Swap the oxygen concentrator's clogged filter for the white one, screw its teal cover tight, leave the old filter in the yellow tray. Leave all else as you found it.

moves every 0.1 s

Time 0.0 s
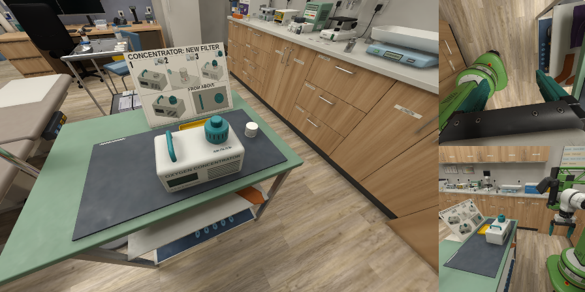C548 R490565212499600500460499592094e533521142

hold
R500498500
R500494500e500495500
R500489500e500489500
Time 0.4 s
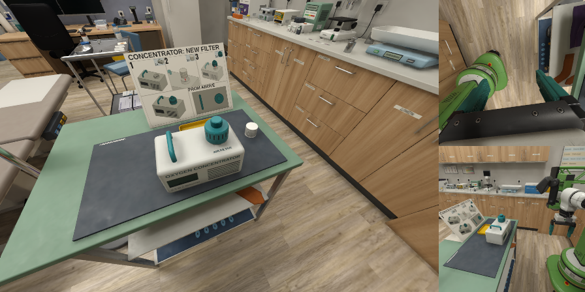C548 R490564212499600500460499592094e533521142

R500484500e500483500
R500479500e500480500
R500475500e500478500
R500477500e500479500
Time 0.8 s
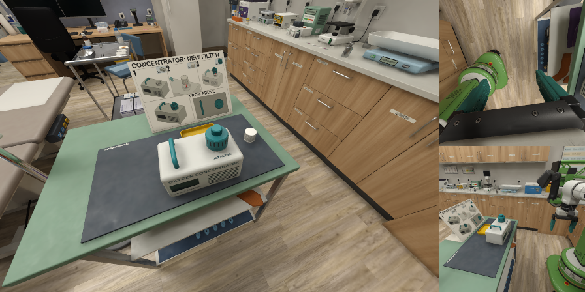C548 R490563212499600500460499592094e533521143

R500479500e500480500
R500480500e500481500
R501480500e500481500
R501480500e500480500
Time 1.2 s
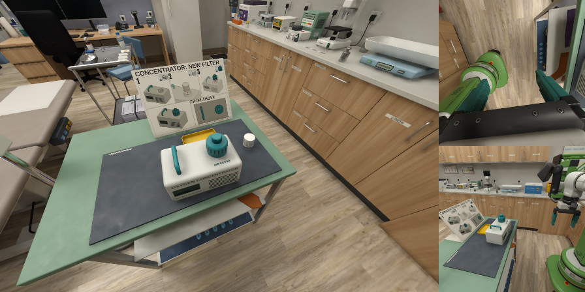C548 R490563212499600500460499592094e533521143

R500479500e500479500
R500479500e500479500
R500479500e500479500
R500480500e500479500
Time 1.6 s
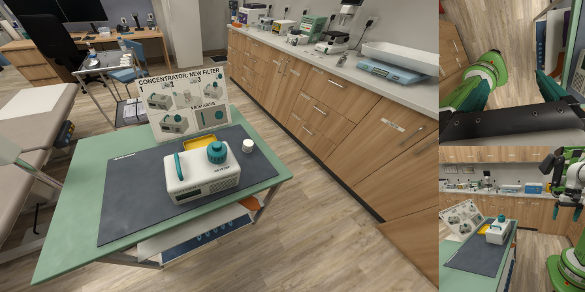C548 R490563212499600500460499592094e533521143

R500479500e500479500
R500478500e500479500
R500480500e500480500
R500481500e500480500
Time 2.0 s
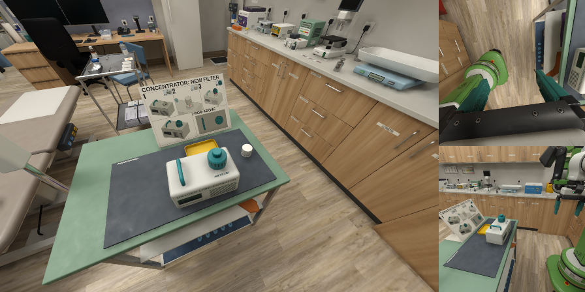C548 R490563212499600500460499592094e533520143

R500479500e500479500
R500478500e500479500
R500479500e500480500
R500480500e500481500
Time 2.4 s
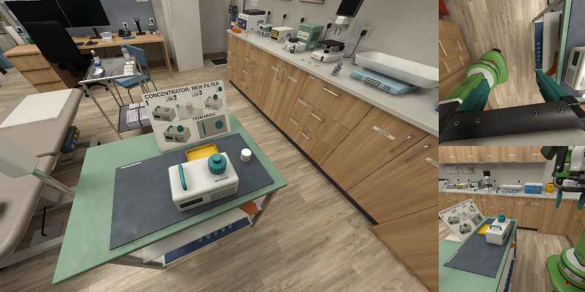C548 R490563212499600500460499592094e533520143

R501482500e500482500
R501484500e500482500
R500487500e500483499
R500491500
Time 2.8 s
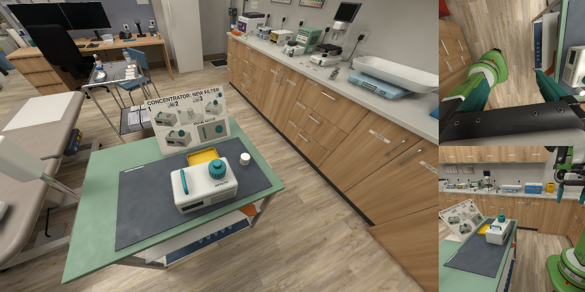C548 R490565212499600500460499592094e533522142

hold
hold
hold
hold
R496510501
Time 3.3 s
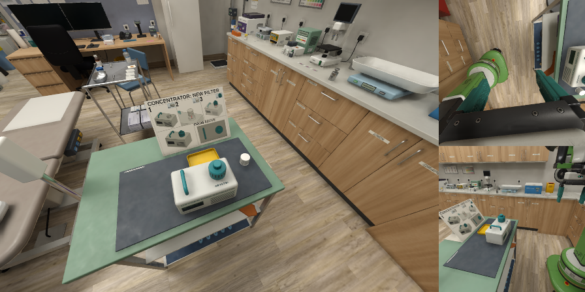C548 R490565212499600500460499592094e533521142

R491522502500501500500
R485538505500505500500e485524501
R481551509500510500500e480529503
R480558517500516500500e470533508
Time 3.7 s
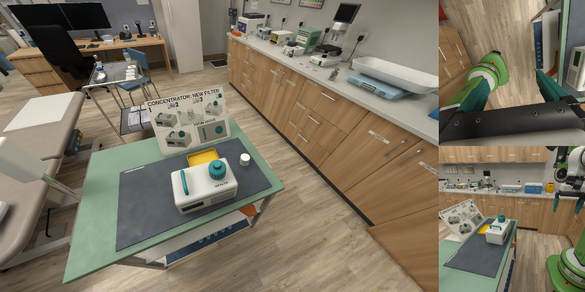C548 R484580214500600500467499594094e527530143

R482557527500521501500
R488550540500525501500
R494542551500527501500
R501530560500528500500
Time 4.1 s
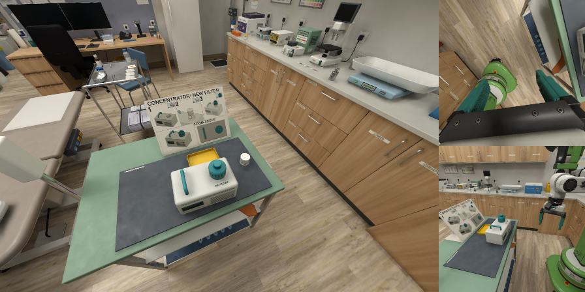C548 R479601230500600501501499600094e509543152

R507519564500528500500
R511510566500527501500e442505552
R514504567500527501500
R515501568500528500500
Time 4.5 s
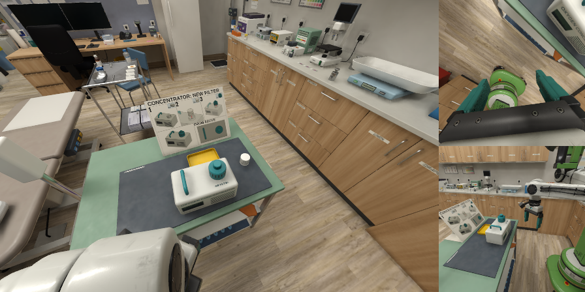C548 R483607257499600500540500591094e484547175

R516501568500528500500
R516500568500528500500
R516500567500528500500
R515500567501527500500
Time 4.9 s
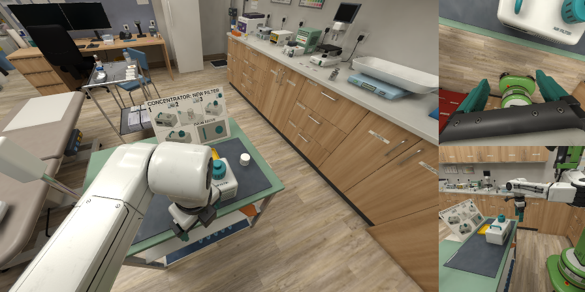C548 R490608286499600499574501567094e468548207

R515501567501527500500
R515501567500526500500e492497574
R515502567500523500500e498496572
R513506564501517500500e505501567
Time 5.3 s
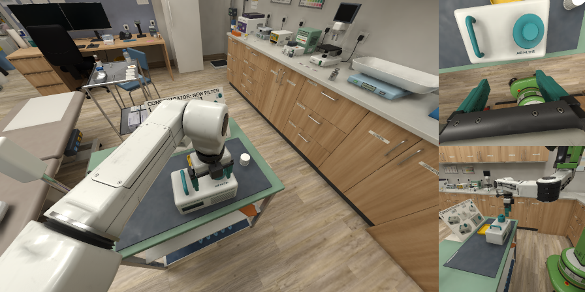C548 R497609314500600499593501535094e465548239

R511510558501511500500e509504558
R507512542501506500500
R504511526
R500507512
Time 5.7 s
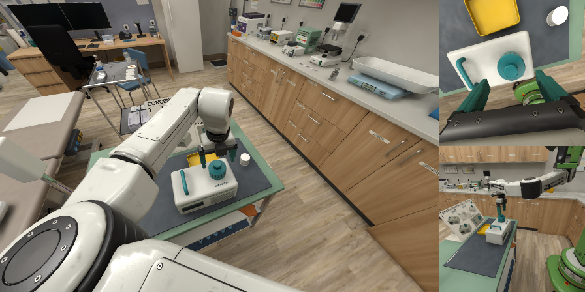C548 R501613333500600499597500525094e469550257

hold
R499500500
hold
hold
R499509499500504500494
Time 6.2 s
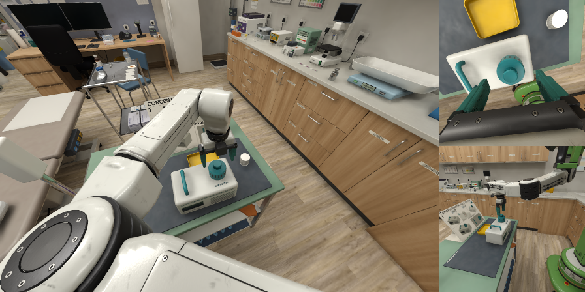C548 R501614334500600500597500525094e469550258

R499520499500510500500
R499529500500515500500
R499531500500518500500
R499525500500514500500
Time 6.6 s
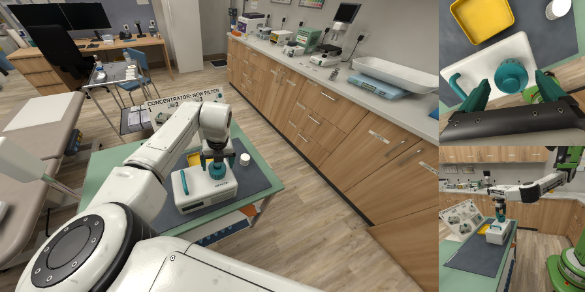C548 R501623334500600500600500509092e470556258

R500517500500508500500
R500508500
hold
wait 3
R500499500500500500460
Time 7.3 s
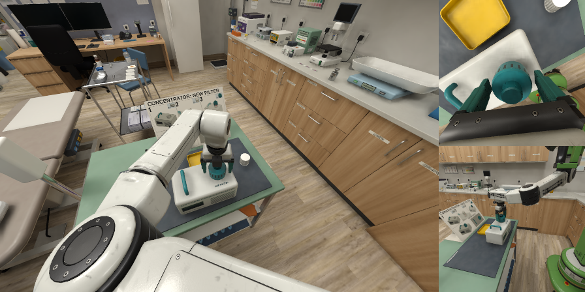C548 R501629334500600500600500498088e471558258

R500500500500500500460
R500500500500500500460
hold
hold
R500499500500500500460
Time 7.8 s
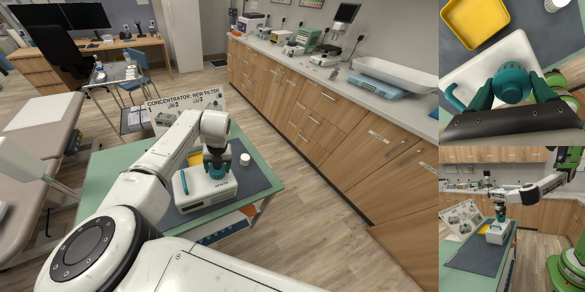C548 R501629334500600500600500498070e471558258

R500499500500500500460
R500499500500500500490
R500499500500487500490
R500499500500464500490e501505499
